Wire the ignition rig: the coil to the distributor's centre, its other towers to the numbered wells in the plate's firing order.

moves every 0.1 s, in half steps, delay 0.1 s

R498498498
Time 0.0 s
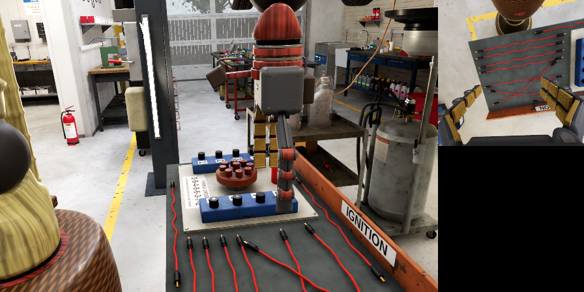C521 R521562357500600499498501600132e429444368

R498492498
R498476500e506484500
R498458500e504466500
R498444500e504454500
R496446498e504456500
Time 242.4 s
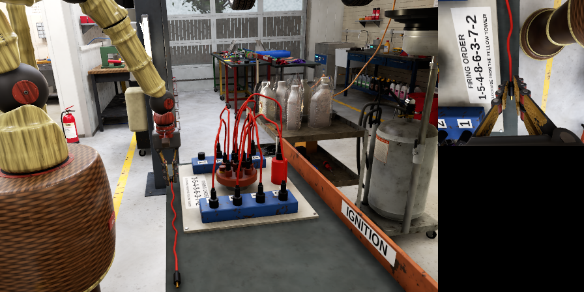C521 R455628515503600503402503481014e411474472

R541426474476470467500
R547440474472464461500
R545452476472464459500e466498492
R541460482472464457500
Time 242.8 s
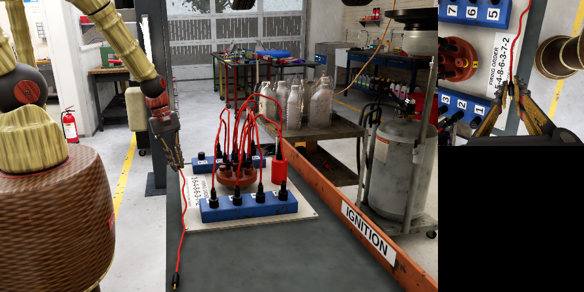C521 R463615510525596491411520459014e403467468

R535468486472464457500
R529474489472462457500
R526476491472462457500
R524480493472464457500
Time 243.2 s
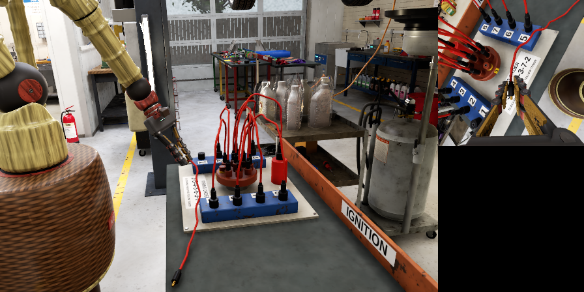C521 R470609508554582484432532434014e396470465

R522482495472464457500
R520486497472462457500
R518486497474462457500
R518486497474462457500
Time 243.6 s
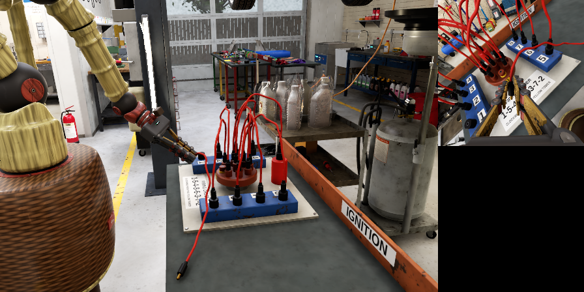C521 R475606508579560488461533414014e394474468

R520484497474462459500
R522486497472462459500
R528484497472464457500
R538484498472464457500
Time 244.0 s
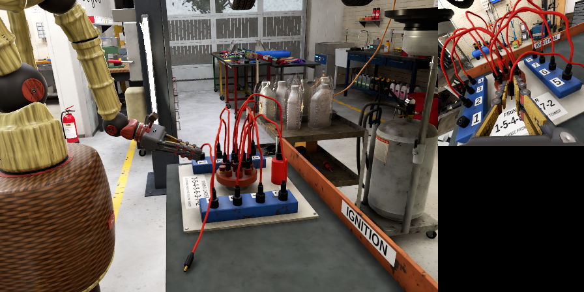C521 R479604507594535501493523403014e398479477

R550484498474464459500
R564496501476468465500
R570508505481474471500
R558516505487484479500
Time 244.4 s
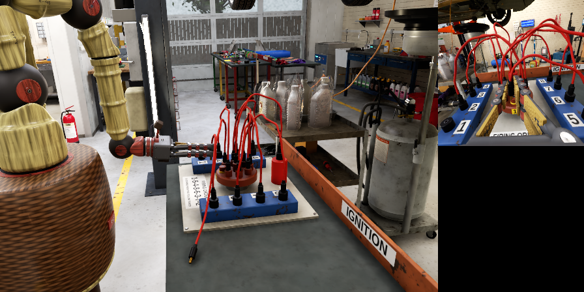C521 R493603509597510521521503402014e415493482

R538516504493490488500
R516510501
hold
hold
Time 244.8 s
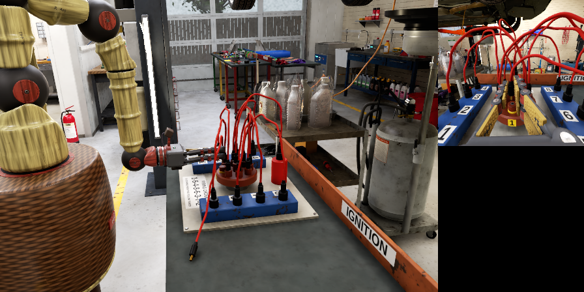C521 R498606510597506525526498403013e421498482

hold
hold
hold
R500498498
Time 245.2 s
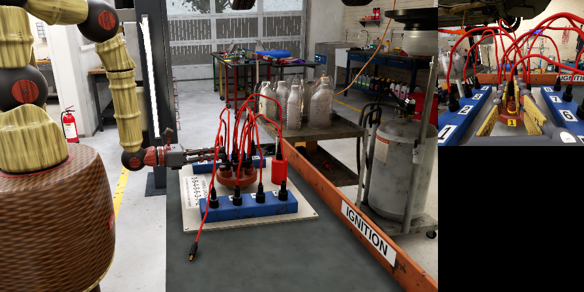C521 R498606510597506525525498403014e421498482

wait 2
Re565496557
Re565496557
Re506500504
hold
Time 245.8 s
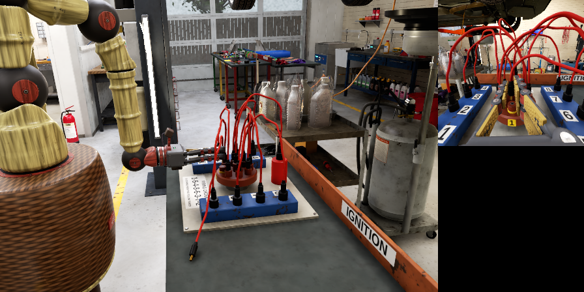C521 R498606510597506525525498403014e421498482

hold
R496504496500500498500
R494510494
R496514494
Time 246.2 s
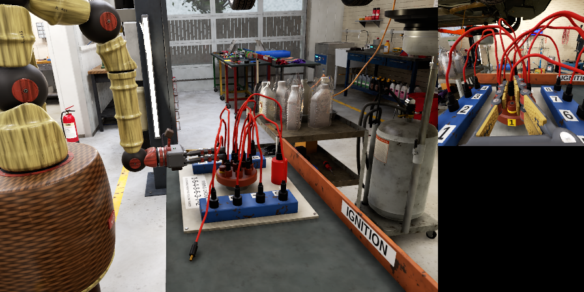C521 R498607509597505525525498403014e422500483

R498510496
R498508498
R498508498
R498506498
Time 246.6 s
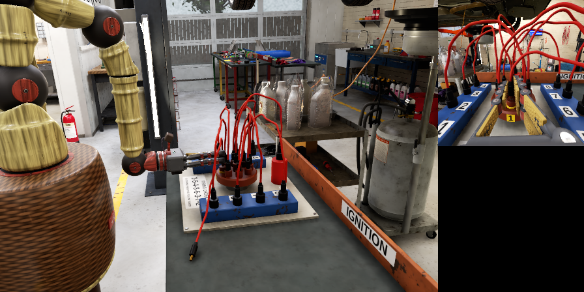C521 R498609509597505525525498403014e423502484

hold
hold
R498508496498500502500
R496514494496500504500
R494522492496500506500
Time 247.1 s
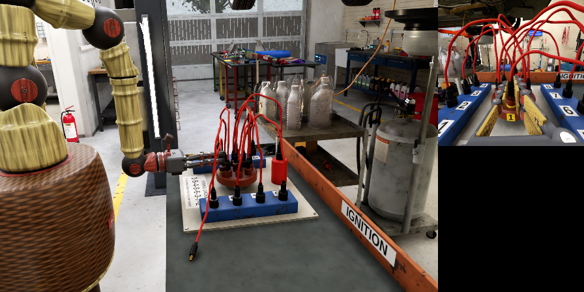C521 R498610509597504525525498403014e424503484

R492524490496500508500
R493528488
R491532488496500510500
R491534488
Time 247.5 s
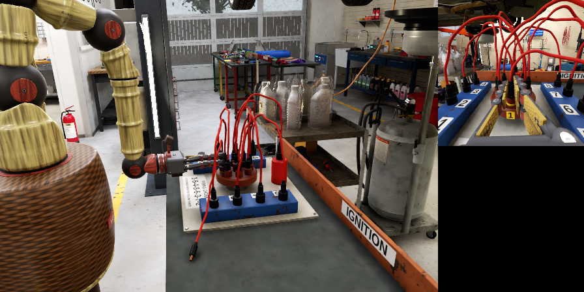C521 R498611509596505526526497403013e424504484

R491532486493502512500
hold
R491530488
R493518490498500506500
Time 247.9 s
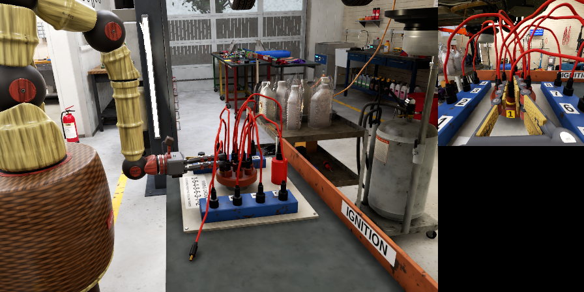C521 R498612509597505526526497403013e425505485

R496506494500500502500
R498498496500500500500
R500492498502500500500
hold
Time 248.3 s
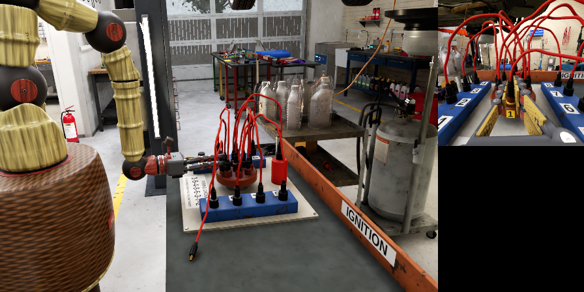C521 R498612509596504526526497403013e425505485

hold
R500494498500502500510
R500496498500502500509
hold
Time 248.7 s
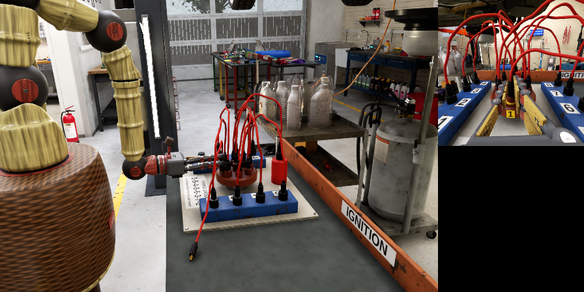C521 R498612509597505525526497403013e424505485

R496496498
R484490493
R471482489500500502500
R455472480500504508500
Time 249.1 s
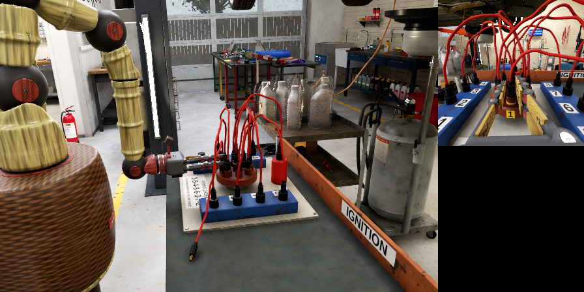C521 R497612509597505525525498403023e424504485

R447470471501512516500
R458476466509528522500
R474488463519542525503
R486494455529550519500
